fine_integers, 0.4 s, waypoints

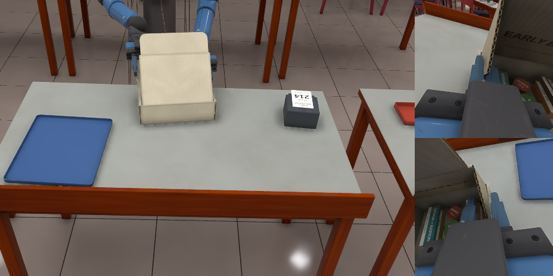R 573 -63 155, 93 8 -37, 8 -100 -1, 25. L 563 190 120, 99 10 -8, 10 -99 1, 6. Base. Camera 2048 33 1045, -77 9 -63, 7 100 5
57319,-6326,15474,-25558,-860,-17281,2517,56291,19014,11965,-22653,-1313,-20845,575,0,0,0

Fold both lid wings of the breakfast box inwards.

54786,-6887,16521,-25666,-1195,-17160,2517,56287,19095,11829,-22710,-1371,-20726,49,1,-10,2
